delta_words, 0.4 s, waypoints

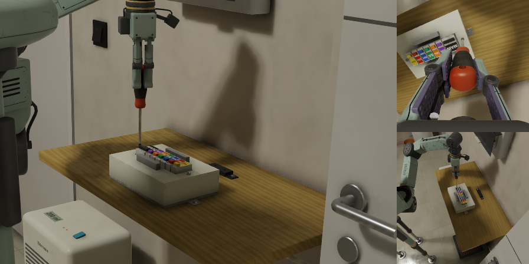R -119 315 1445, 0 100 0, -29 0 96, 30. Base. Camera 543, 1 29 96, 100 -3 0

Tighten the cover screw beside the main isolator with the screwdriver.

R left 1 up 4 away 1 ccw 32 close 10 B500500500
